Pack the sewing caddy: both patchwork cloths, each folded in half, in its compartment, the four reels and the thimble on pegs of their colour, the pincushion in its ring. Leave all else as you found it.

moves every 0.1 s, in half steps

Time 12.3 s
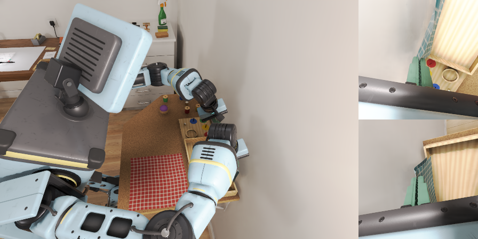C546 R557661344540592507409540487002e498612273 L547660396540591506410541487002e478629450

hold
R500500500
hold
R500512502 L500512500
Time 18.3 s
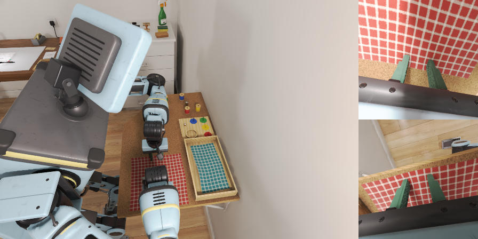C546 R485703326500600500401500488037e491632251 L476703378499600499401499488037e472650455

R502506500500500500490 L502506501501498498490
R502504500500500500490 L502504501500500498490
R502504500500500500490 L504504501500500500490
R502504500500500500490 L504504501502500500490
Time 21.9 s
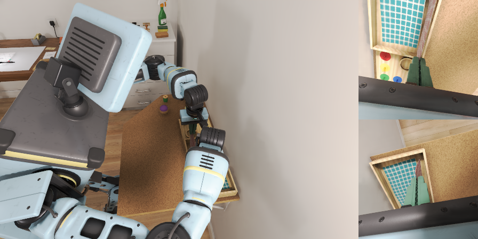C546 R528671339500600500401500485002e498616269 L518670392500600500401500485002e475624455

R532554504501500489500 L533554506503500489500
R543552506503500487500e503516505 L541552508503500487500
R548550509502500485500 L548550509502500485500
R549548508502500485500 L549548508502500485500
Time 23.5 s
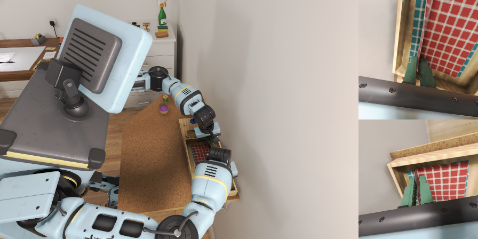C546 R552696342524597504404524485017e501629275 L542696395523597504404523486017e478636450

hold
R500500500
hold
hold
R500472500 L500468500
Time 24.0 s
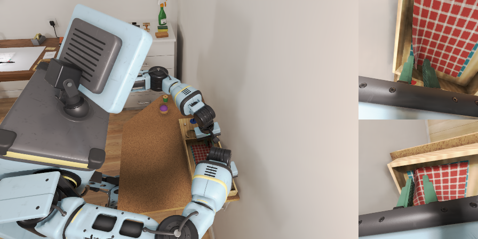C546 R552696342523597503404524485020e501629275 L542695395523597504404523486020e478636450

R498442499 L497438503500498500503
R492418494 L486432518498490500500
R481416488500500500508e489452482 L474448537496480501500e485468537
R459430475 L463470557497472503500
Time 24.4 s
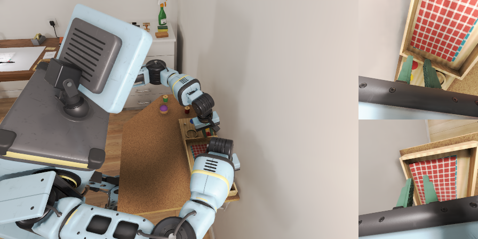C546 R549678341524597504404525485027e499621272 L538682401523597504406523475023e476630454

R434452459500500500514 L455492569495466503505
R421470450 L450502572495464503500
R419476448498500500507 L451502574495464503503
R417480447 L451504574495464505500
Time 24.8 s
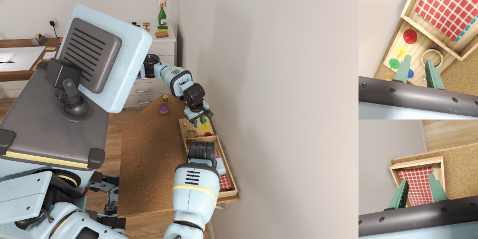C546 R531671330524597504404525485042e493617258 L528682417518598506416519450031e467630469

R419478448500500502508e461486436 L453504574495464505500e452498555
R419480448e460486438 L452502572495464505500e450496554
R417480447499500502507e456492441 L451502574495462503505e445500551
R417480449e455494443 L450504572495464503500e440502550
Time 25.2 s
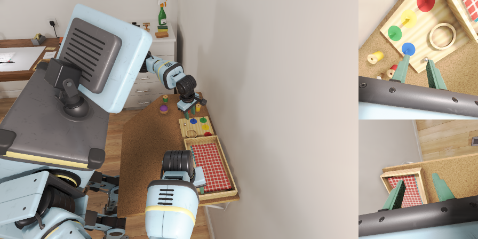C546 R513667319524597504404524485057e484614244 L517682433514599507432515428036e456630481

R420480452499502502503e455496445 L453504574493464506503
R434484459e460496454 L453502574493464506500
R453488469500500500500 L452502572495464503503
R475494484 L450502572495464503500
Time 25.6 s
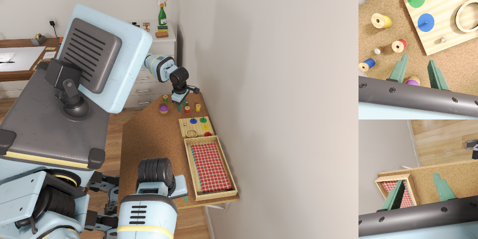C546 R501663311524597504404525486060e475613234 L506683450509599506454509411042e442630491

R493498496 L451502574495464505503
R500502500 L453502574495464505500
R500502500 L452502572495464503503
L450502572495464503500
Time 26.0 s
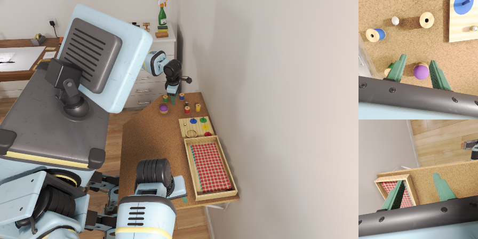C546 R500663311524597504404524486060e475614233 L496683466504600503481504402048e427631497

L451502574495464505503
L452502572495464505500
L454504569497464503500
L461502557497470503500
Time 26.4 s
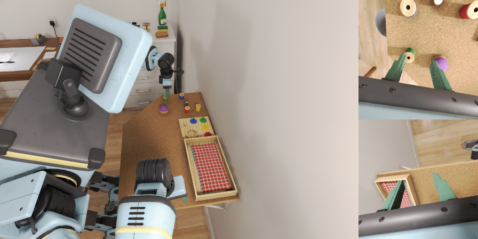C546 R500663311524597504404524486060e475614233 L485684481501600501507501400051e412631501

L469500543497478503500
L485500522
hold
L500502502
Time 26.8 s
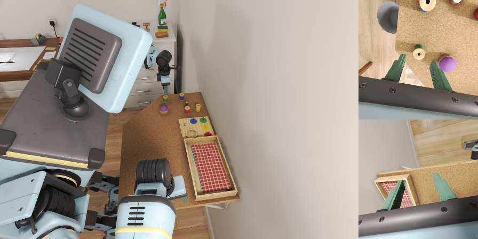C546 R500663311524597504404524486060e475614233 L483684485500600499514499401051e408631501

L500502500500498500500
L500500500
hold
L500502500
L500520498502502500500
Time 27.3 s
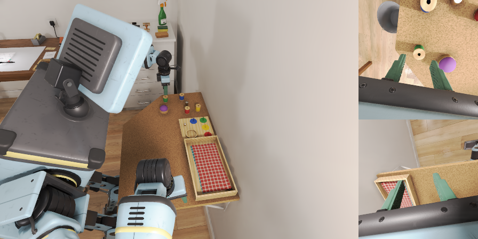C546 R500663311524597504404524486060e475614233 L483684485500600499515499401051e408631501

L500538498
L500544498
L500542498500500500494
L500536498
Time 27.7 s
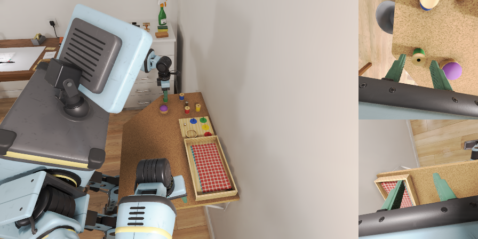C546 R500663311524597504404524486060e475614233 L482693485500600500514500401047e408632501

L500532500e504496501
L500518500e504496499
hold
hold
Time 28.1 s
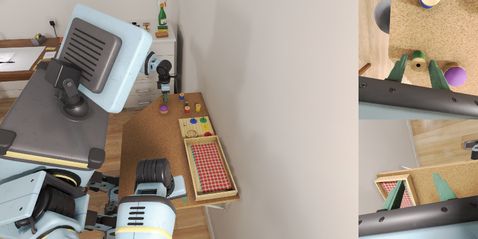C546 R500663311524597504404524486060e475613233 L482697485500600500515500401045e408632501

L500500500500500500474
hold
hold
hold
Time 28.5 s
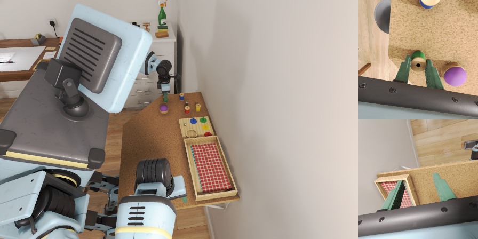C546 R500663311524597504404524486060e475613233 L482697485500600500515500401029e408632501

hold
hold
L500468500
L504436499
L519420487
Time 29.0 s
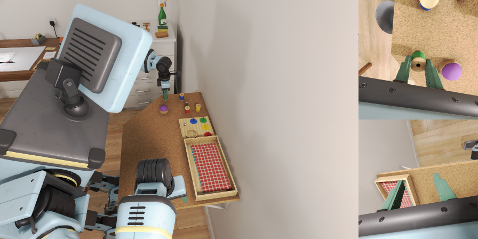C546 R500663311524597504404524486060e475613233 L483690485500600500515500401028e408631501

L538424470
L562454451
L581484438
L589500434e598496473
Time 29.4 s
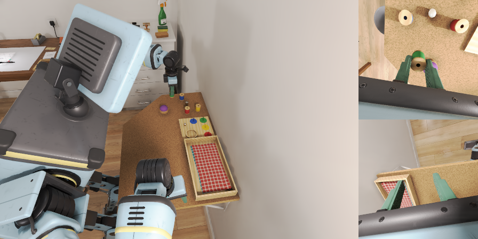C546 R500663311524597504404524486060e475613233 L495680475499600500514500401028e423630499

L587502435
L586502433
L588502432
L589502434501500498500
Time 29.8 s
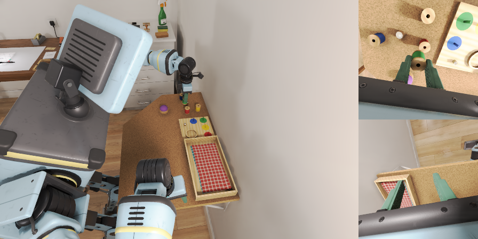C546 R500663311524597504404524486060e475614233 L514680460499600500514500401028e444630489

L587502435
L586502433e585494429
L581504436
L563518453
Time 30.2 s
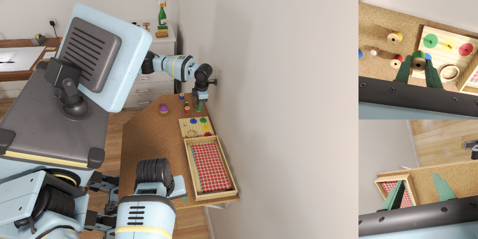C546 R500663311524597504404524486060e475613233 L533680446499600500514500401028e462629474

L537534474
L516522490
L503506497
L500500500
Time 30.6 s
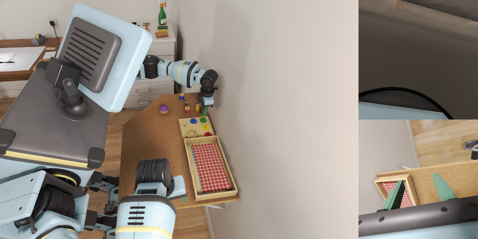C546 R500663311524597504404524486060e475613233 L538685442500600500514500401028e466631469

hold
L500502500
L503510497
L505516497
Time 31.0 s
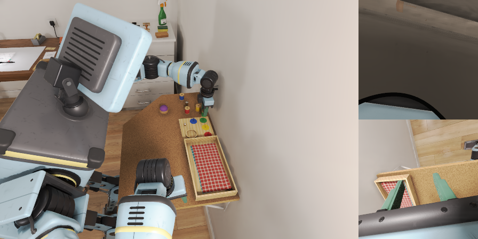C546 R500663311524597504404524486060e475613233 L539686442500600500514500401028e467632469

L503518497
L502518500
L500520500
L500522500
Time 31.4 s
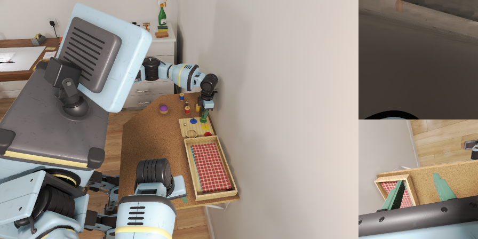C546 R500663311524597504404524486060e475613233 L539691441500600500514500401028e467634468

L500524500
L500524500
L500516500
hold
